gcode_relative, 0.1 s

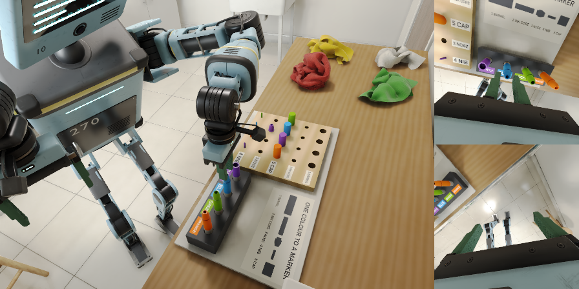R 461 -196 290, 0 0 -100, 0 -100 0, 110. L 543 145 152, 2 1 -100, 41 -91 0, 26. Base. Camera 910 -143 702, -58 42 -70, 66 75 -9

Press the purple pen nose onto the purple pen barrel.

T2 G91 G1 X-3.4 Y8.9 Z3.5
